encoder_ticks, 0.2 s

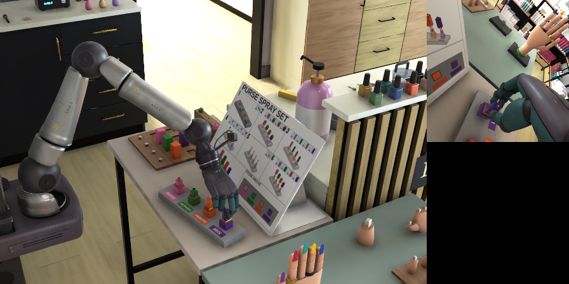R joints -11 33 -46 98 -10 36 63, 503 -279 83, 1 2 -100, 16 -99 -2, 9, tips 15 35 124, 24 60 125, 6 59 124, -10 43 56, -22 42 51. Torso joints 558. Base. Camera -84 -1344 1033, 39 76 -51, 89 -45 1
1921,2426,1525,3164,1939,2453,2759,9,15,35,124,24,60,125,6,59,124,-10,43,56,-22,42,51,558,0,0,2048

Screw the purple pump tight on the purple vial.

1890,2567,1444,3009,2022,2741,3037,0,18,58,114,21,47,120,5,50,120,-10,43,56,-21,41,52,558,0,0,2048
